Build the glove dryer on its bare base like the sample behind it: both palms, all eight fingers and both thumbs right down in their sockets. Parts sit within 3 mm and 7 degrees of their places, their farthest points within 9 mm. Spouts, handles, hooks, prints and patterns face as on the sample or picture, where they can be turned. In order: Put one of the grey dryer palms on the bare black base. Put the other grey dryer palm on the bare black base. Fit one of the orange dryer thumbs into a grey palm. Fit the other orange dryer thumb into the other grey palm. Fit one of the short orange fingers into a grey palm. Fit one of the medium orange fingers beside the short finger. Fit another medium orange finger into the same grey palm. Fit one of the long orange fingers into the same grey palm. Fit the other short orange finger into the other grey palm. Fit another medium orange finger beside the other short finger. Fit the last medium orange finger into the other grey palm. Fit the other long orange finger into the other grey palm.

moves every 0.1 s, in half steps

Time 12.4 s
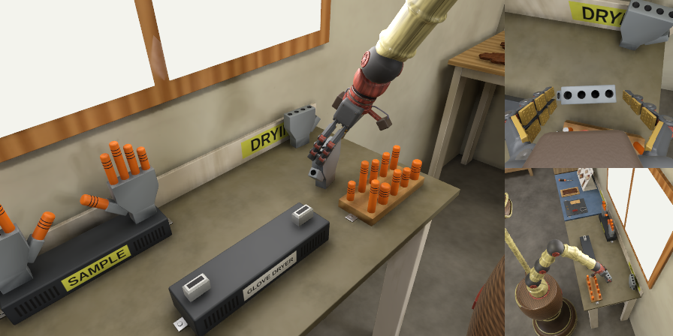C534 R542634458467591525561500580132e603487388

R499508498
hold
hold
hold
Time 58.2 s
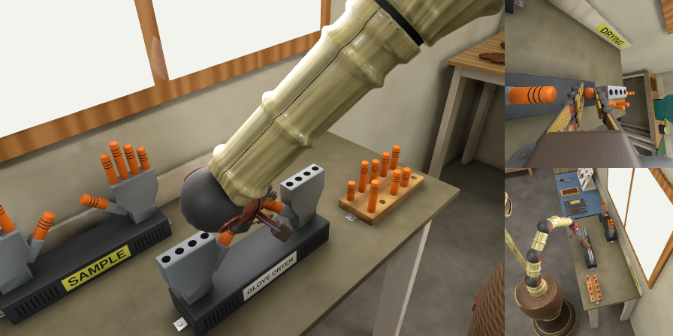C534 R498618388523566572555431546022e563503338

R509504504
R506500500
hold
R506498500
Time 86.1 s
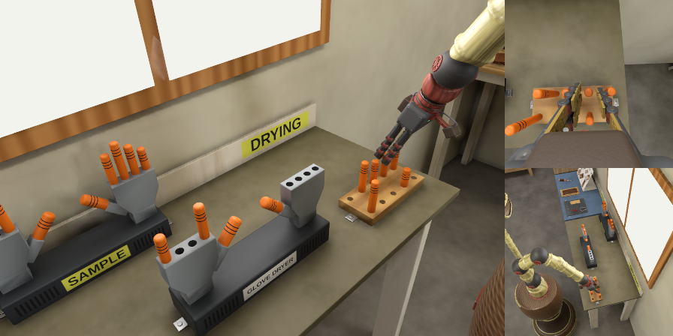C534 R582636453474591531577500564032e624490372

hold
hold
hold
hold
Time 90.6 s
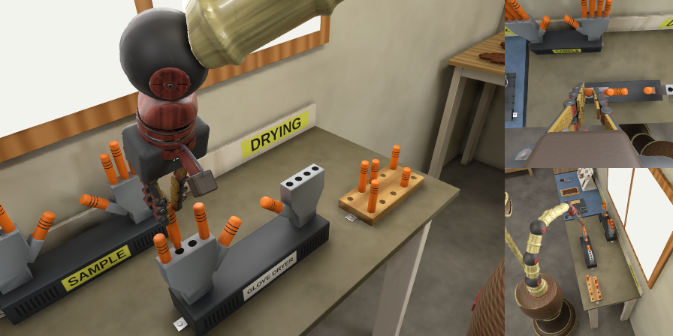C534 R461589357475592531577499563017e579491337

hold
hold
hold
hold
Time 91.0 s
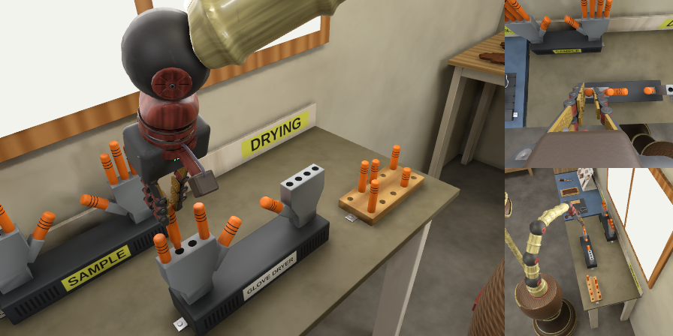C534 R461589357475592531577500564017e579491337

R504504501
R504512501
R504518499
R504518499
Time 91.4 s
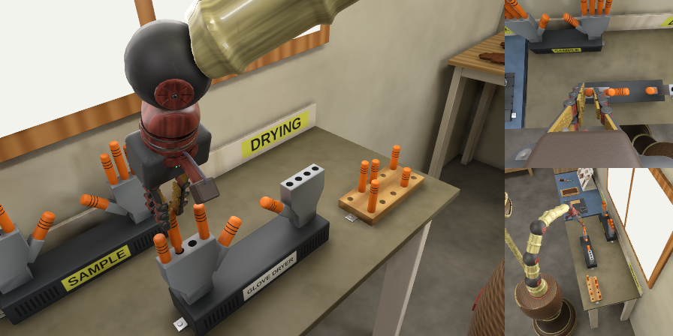C534 R461592357475592531577500563017e578491337

R504520499
R504522499
R504528499
R504530501
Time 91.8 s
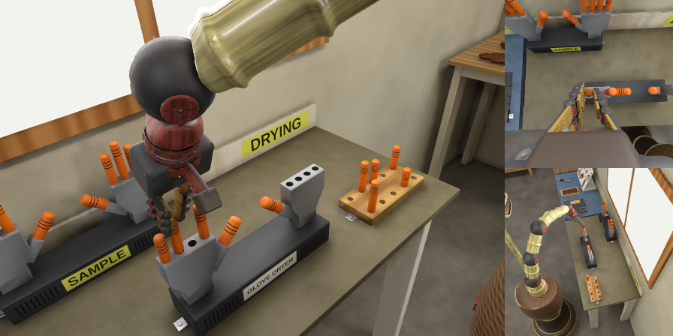C534 R461595357474591532577499563017e577492337

R504526501
hold
R504508499
R504500499
hold
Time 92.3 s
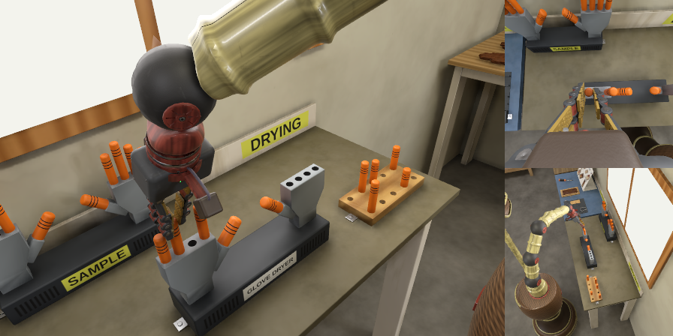C534 R461596357474591532577499564017e576493337

hold
R504496499500500500500
hold
hold
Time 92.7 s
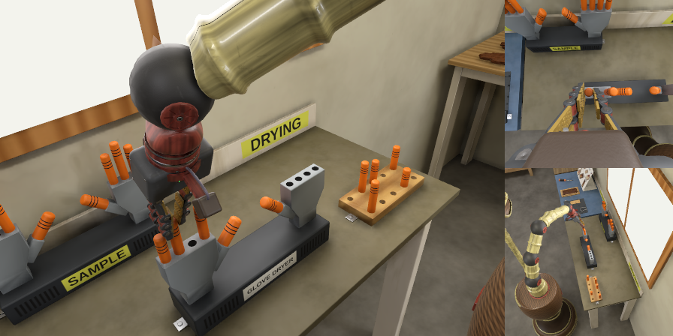C534 R461596357475591532577499563017e576493337

hold
R504496501501500502515
hold
hold
hold
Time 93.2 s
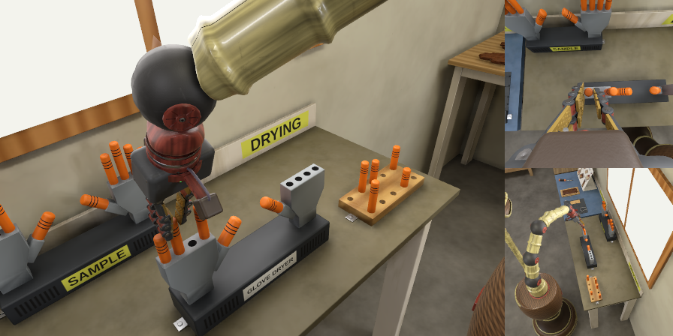C534 R461596357474591532577499563023e577492337

hold
hold
R504494499
R507486496
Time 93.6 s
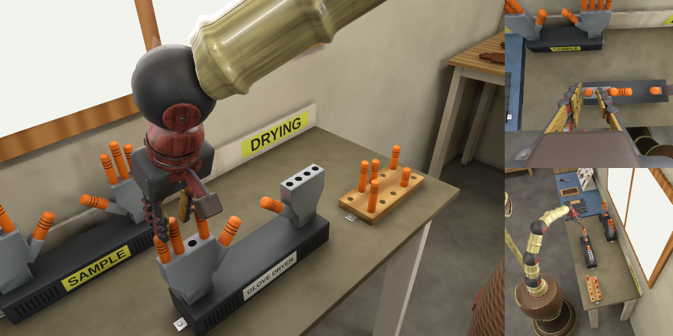C534 R461596357474591532577499563032e577492337

R511476493499500498500
R521468494
R537464498
R562474516500502500500
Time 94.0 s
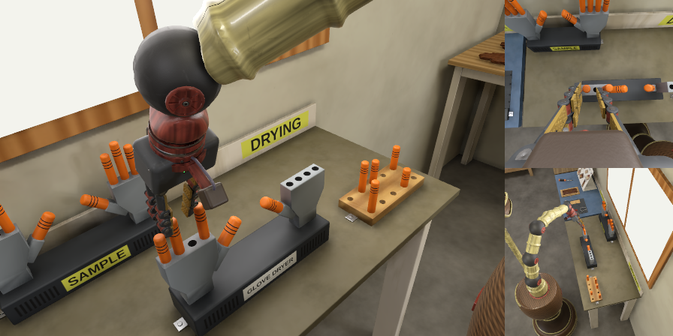C534 R464592356475591532577499564032e581490337

R586488534498504501500
R601506551498506501500
R603514557500506500500
R603518559502506499500
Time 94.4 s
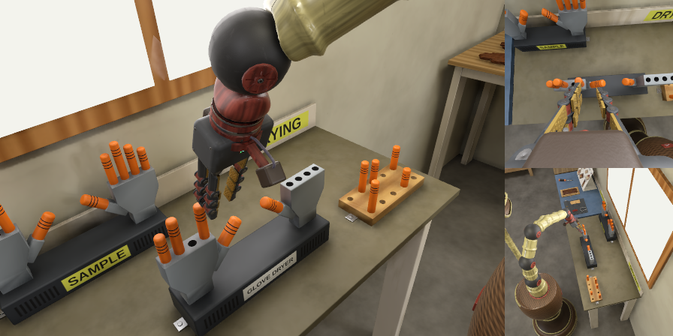C534 R483592365475591532579500561032e595483340

R601522557499506498500
R601524557499506498500
R601526559499506498500
R601526559502508499500
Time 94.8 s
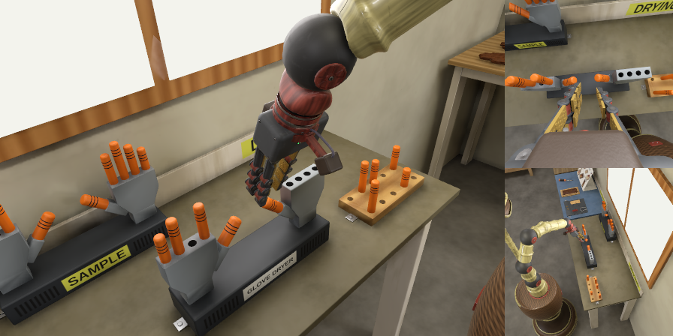C534 R502597377476591533581500558032e608479342

R599526560500508500500
R599528560499508498500
R598530560499506498500
R598532560502506499500
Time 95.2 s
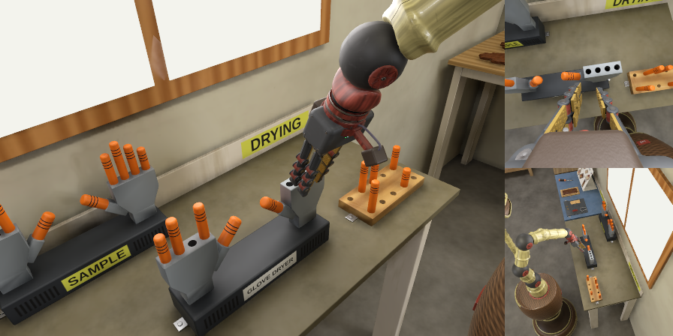C534 R522603389478592533584500554032e619478344

R598534560502506499500
R598534560502508499500
R596536561499508498500
R594538561499506498500
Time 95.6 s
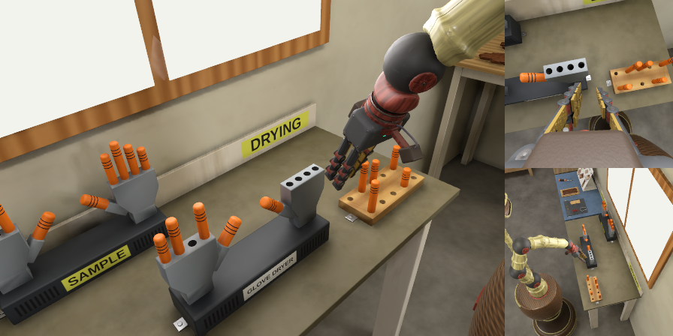C534 R541611401479592534586501550032e626478344

R594540561501506498500
R591544560502506499500
R586546557502506499500
R565548546
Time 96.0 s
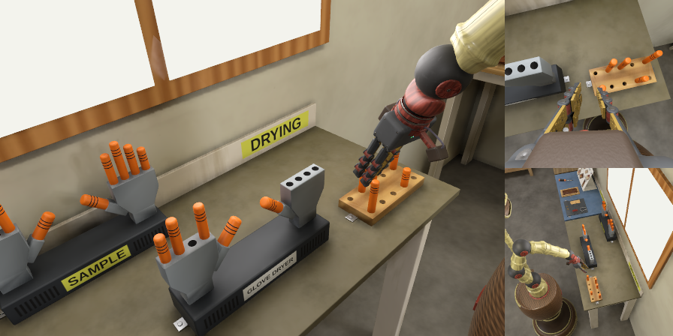C534 R559620413480592535588501547032e628479346

R541550534
R516544520502502499500
R506534513
R499518504
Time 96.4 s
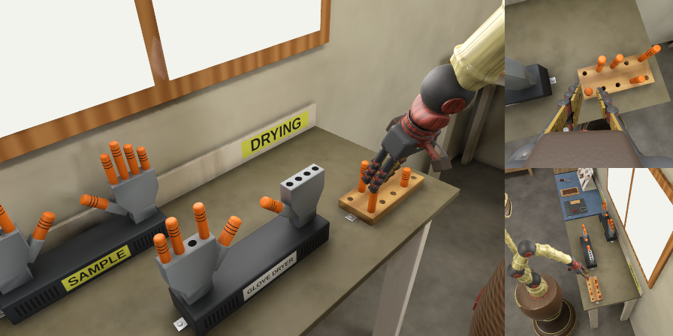C534 R564630418481592535589500546032e625483351

hold
hold
R504498501
hold
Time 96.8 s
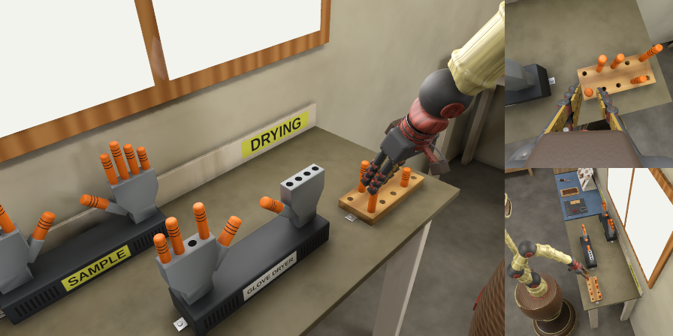C534 R564631418481592536589500546032e624484351

R502498501500500500478
R502496499
hold
hold
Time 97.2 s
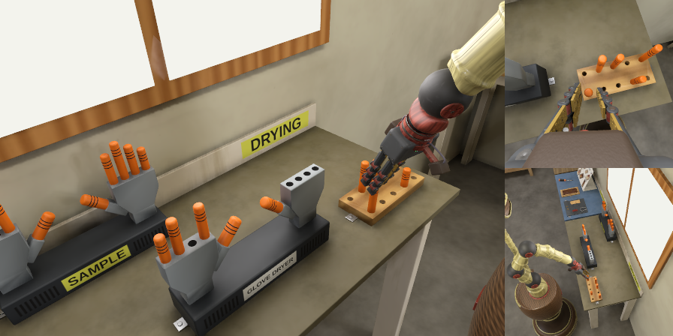C534 R564631418481592536589500546032e624484351

hold
hold
hold
hold
hold
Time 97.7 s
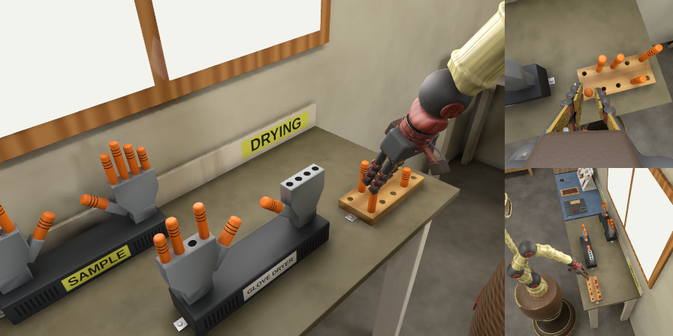C534 R564631418481592536589500546021e624484351

hold
hold
hold
hold
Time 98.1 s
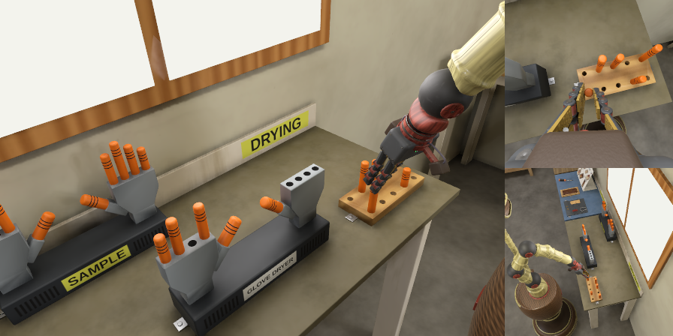C534 R564631418481592536589500546017e624484351

hold
R502492499
R502478499
R501462498
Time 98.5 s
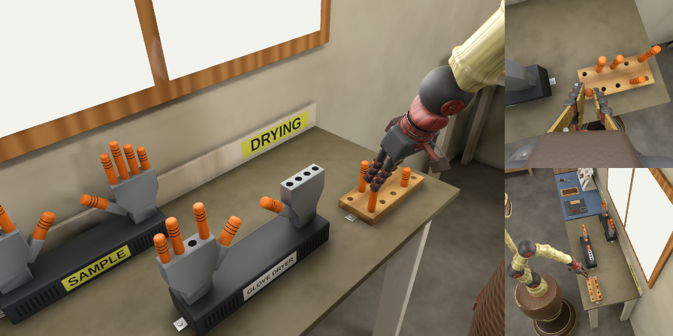C534 R564629418481592536589500546017e625483351

R495444491
R479432477500498500500
R457428456500496500500
R437430438
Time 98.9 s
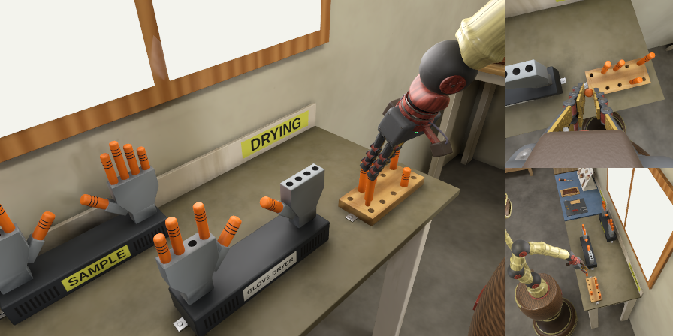C534 R558616412481591536588500547017e630478345

R425436430498494501500
R420440427498494501500
R420446427498492501500
R417444425498494501500
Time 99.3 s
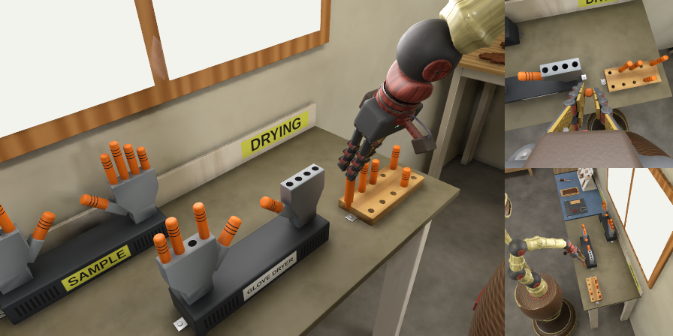C534 R541605398480591536586499551017e632477341

R417448425498492501500
R415448426498492501500
R413452426499492502500
R411452427499494502500
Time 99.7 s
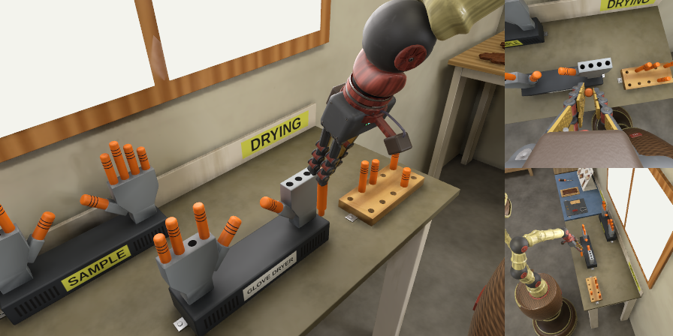C534 R524595383479591534584499555017e627476341

R410456429499494502500
R409456432498492501500
R405458435498492501500
R403460435499492502500
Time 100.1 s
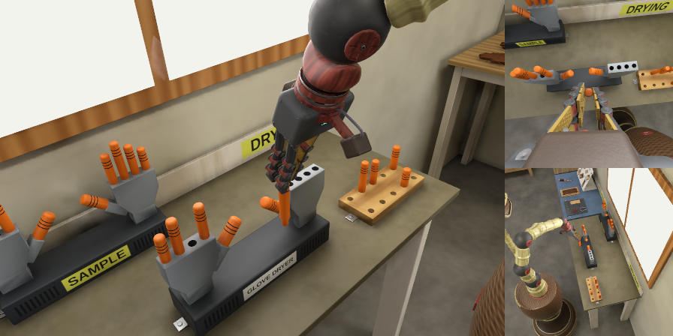C534 R505587369478592533581499558017e617477340

R401466440499494502500
R398468445501494502500
R394474455501494502500
R391482468501494502500
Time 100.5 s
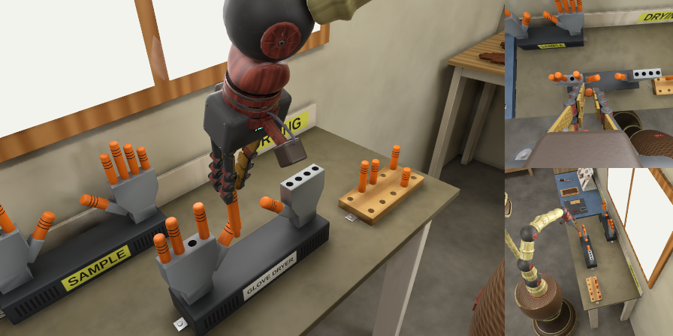C534 R483582359476592532579499561017e601481338

R395496489499494502500
R411506510
R444510522499496502500
R472508520
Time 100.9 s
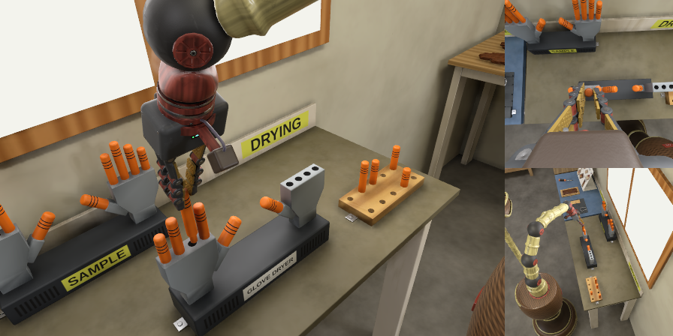C534 R466584361476592531577499564017e585487338

R495500512
R503496503
hold
hold
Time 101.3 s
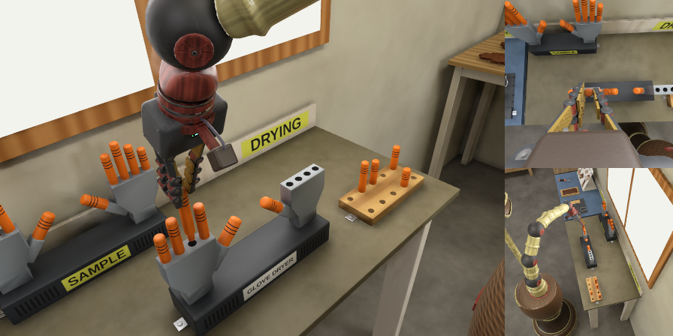C534 R466584361475592531577500564017e585487339

hold
hold
R504504501502500501500
R504512501
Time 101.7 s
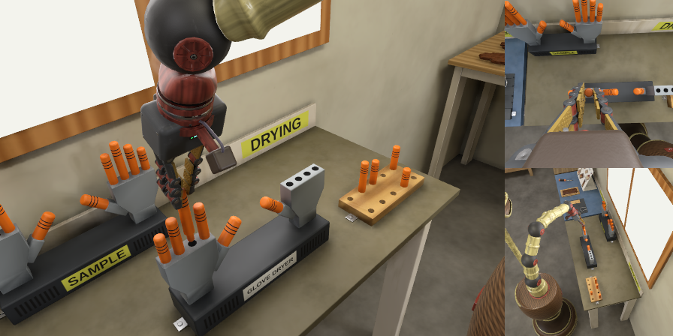C534 R466585362474591532577500564017e584488339

R504518499
R502518499
R504520499
R504522501
